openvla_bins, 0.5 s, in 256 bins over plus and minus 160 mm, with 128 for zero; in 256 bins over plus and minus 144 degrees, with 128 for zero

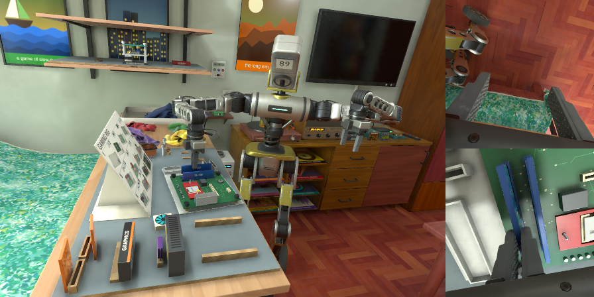R -120 69 1080, -8 93 37, 37 37 -85, 6. L 548 -13 1112, -8 93 36, 24 37 -90, 71. Base. Camera 558, 8 -93 -36

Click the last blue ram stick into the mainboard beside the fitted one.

127 133 130 128 128 127 0 128 128 128 128 128 128 164 128 128 128
